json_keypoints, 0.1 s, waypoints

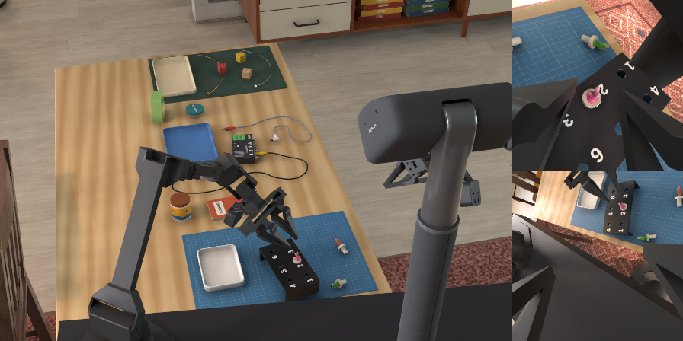R 253 -98 1071, 18 67 -72, 59 -66 -47, 66. L 365 103 829, -46 -61 -65, -80 59 2, 32. Camera -881 284 2050, 78 -7 -63, -10 -100 -1
{"right": {"points": [231.2, -178.4, 1157.2, 227.7, -69.6, 1090.9, 278.5, -126.3, 1050.9]}, "left": {"points": [420.7, 175.7, 906.6, 344.6, 118.1, 829.3, 386.2, 87.4, 828.5]}}

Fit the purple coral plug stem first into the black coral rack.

{"right": {"points": [231.2, -178.6, 1156.7, 228.2, -69.6, 1090.7, 278.9, -126.3, 1050.7]}, "left": {"points": [443.5, 184.8, 921.0, 378.7, 115.4, 842.8, 429.6, 96.3, 836.6]}}
